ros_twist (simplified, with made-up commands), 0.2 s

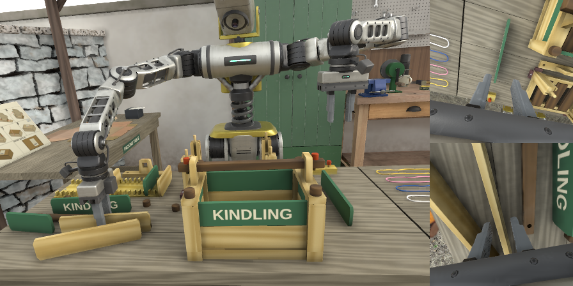R 565 -371 45, 0 0 -100, -100 -8 0, 32. L 424 258 258, 0 0 -100, 1 -100 0, 35. Base. Camera 1173 2 433, -95 -10 -30, -9 99 -7

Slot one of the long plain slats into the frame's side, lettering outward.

right_twist: {linear: {x: 0.000, y: 0.000, z: 0.000}, angular: {x: 0.00, y: 0.00, z: 0.00}}
right_gripper: {position: 0.006}
left_twist: {linear: {x: 0.000, y: 0.000, z: 0.000}, angular: {x: 0.00, y: 0.00, z: 0.00}}
left_gripper: {position: 0.035}
cmd_vel: {linear: {x: 0.000, y: 0.000}, angular: {z: 0.00}}
